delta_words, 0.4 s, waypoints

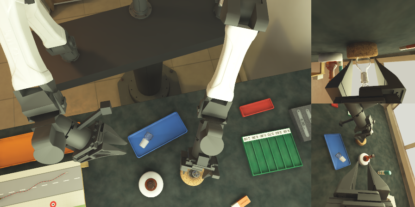R -88 611 50, 67 66 -34, -1 -44 -90, 27. L 123 763 -20, -18 53 -83, 97 -1 -22, 60. Camera 806, 0 96 27, 100 0 0

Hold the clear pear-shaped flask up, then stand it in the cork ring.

R right 0 tipaway 0 L right 1 away 4
